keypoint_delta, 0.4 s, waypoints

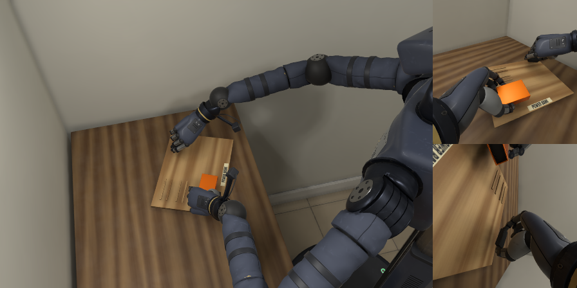R -141 1143 922, -54 80 27, -47 -2 -88, 28, tips 15 17 124, 16 76 125, 6 44 68, -10 40 60, -21 39 55. L -46 1132 724, 13 76 64, 98 1 -21, 29, tips 15 -16 124, 15 -74 125, 6 -45 63, -10 -42 56, -22 -42 51. Base. Camera 1192, -1 78 63, 100 1 0

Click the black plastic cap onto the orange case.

R506465493526523468530517500t501523495i502476494m500500496r500500499l500501497 L501499500485500503513501497t502477495i503521495m500500500r500500500l500500500 B500500499
